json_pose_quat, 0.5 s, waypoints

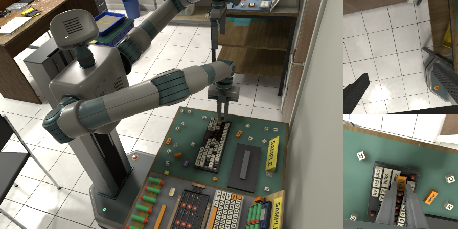R 549 177 61, 0 -11 -99, 99 10 -1, 15. L 444 506 268, 0 0 -100, 0 -100 0, 128. Base. Camera 768 -665 972, -35 62 -70, 92 38 -13
{"right": {"position": [0.549, 0.177, 0.061], "rotation": [0.037, 0.668, 0.742, -0.038], "gripper": 0.015}, "left": {"position": [0.444, 0.506, 0.268], "rotation": [0.000, -1.000, 0.000, 0.001], "gripper": 0.128}, "base": [0.000, 0.000, 0.000]}

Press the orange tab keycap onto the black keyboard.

{"right": {"position": [0.553, 0.179, 0.054], "rotation": [0.038, 0.692, 0.720, -0.035], "gripper": 0.012}, "left": {"position": [0.443, 0.506, 0.268], "rotation": [0.001, -1.000, 0.000, 0.001]}}
